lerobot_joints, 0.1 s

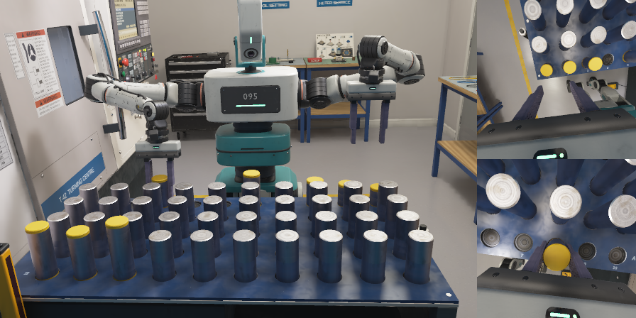R joints 118 62 -117 123 91 -76 59, 420 -268 35, 18 0 -98, 0 -100 0, 50. L joints 134 67 -108 106 -67 107 -140, 386 349 193, 0 0 -100, 0 -100 0, 70. Torso joints 382. Camera 1624 85 579, -94 -9 -34, -8 100 -4
{"right_j1.pos": 117.7, "right_j2.pos": 62.3, "right_j3.pos": -116.7, "right_j4.pos": 123.1, "right_j5.pos": 90.8, "right_j6.pos": -76.2, "right_j7.pos": 58.6, "right_grip.pos": 39, "left_j1.pos": 133.6, "left_j2.pos": 66.5, "left_j3.pos": -107.5, "left_j4.pos": 105.5, "left_j5.pos": -67.1, "left_j6.pos": 107.2, "left_j7.pos": -140.1, "left_grip.pos": 54, "t1.pos": 382.2}

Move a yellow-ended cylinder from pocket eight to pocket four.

{"right_j1.pos": 119.9, "right_j2.pos": 62.4, "right_j3.pos": -114.5, "right_j4.pos": 123.0, "right_j5.pos": 93.9, "right_j6.pos": -79.2, "right_j7.pos": 58.2, "right_grip.pos": 28, "left_j1.pos": 133.8, "left_j2.pos": 67.0, "left_j3.pos": -107.5, "left_j4.pos": 105.9, "left_j5.pos": -67.1, "left_j6.pos": 107.3, "left_j7.pos": -140.1, "left_grip.pos": 54, "t1.pos": 382.4}
